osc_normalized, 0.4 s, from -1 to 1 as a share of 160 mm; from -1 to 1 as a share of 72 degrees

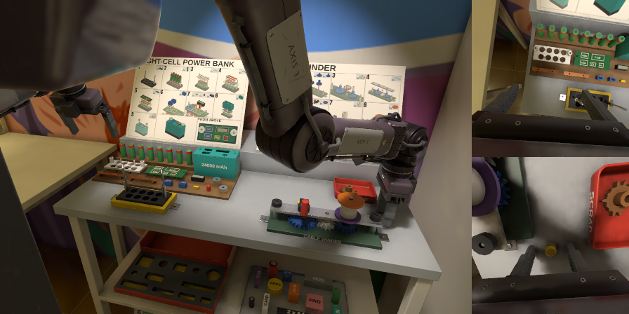R 413 -551 17, -1 0 -100, 100 -5 -1, 54. L 409 217 184, 34 0 -94, 0 -100 0, 110. Base. Camera -238 -291 457, 89 16 -43, 19 -98 1

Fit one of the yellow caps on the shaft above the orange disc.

[0.000, 0.000, -0.023, 0.000, 0.000, 0.000, 0.39, 0.000, 0.000, 0.000, 0.000, 0.000, 0.000, -1.00, 0.000, 0.000, 0.000]
